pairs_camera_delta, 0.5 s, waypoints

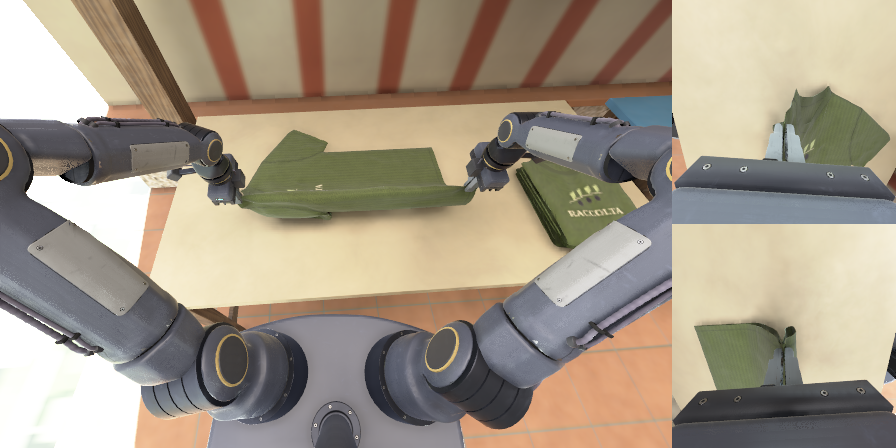R 366 -104 734, -1 35 94, 6 93 -35, 3. L -261 -69 712, -1 35 94, -7 -93 35, 4. Base. Camera 731, 0 -52 -86

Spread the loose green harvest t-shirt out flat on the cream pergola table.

R: position x=+2 y=+27 z=-3 rotation rx=+1.6 ry=-0.1 rz=+0.0 grip=-3 | L: position x=+2 y=+26 z=-4 rotation rx=+1.3 ry=-0.1 rz=+0.0 grip=-4
